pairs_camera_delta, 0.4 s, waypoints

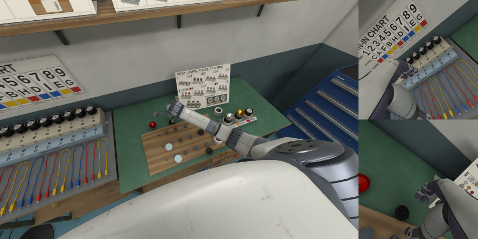R -53 -18 804, 2 57 82, -24 -79 56, 62, tips 15 9 124, 24 86 126, 6 85 125, -10 40 66, -21 39 59. L -571 125 333, 0 57 82, 37 76 -53, 96, tips 15 12 123, 21 -106 124, 4 -106 125, -13 -107 122, -28 -104 102. Base. Head -22 55. Camera 746, 0 -57 -82

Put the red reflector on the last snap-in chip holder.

R: position x=-138 y=+29 z=+17 rotation rx=-0.3 ry=-4.7 rz=-5.9 grip=-1 thumb thumb_x=+0 thumb_y=+0 thumb_z=+0 index index_x=+0 index_y=+0 index_z=+0 middle middle_x=+0 middle_y=+0 middle_z=+0 ring ring_x=+0 ring_y=+0 ring_z=+0 little little_x=+0 little_y=+0 little_z=+0 | L: position x=+0 y=+0 z=+0 rotation rx=+0.1 ry=+0.1 rz=+0.0 | base forward=+0 left=+0 turn_left=+0.0 | head pan=+0.1 tilt=+0.0
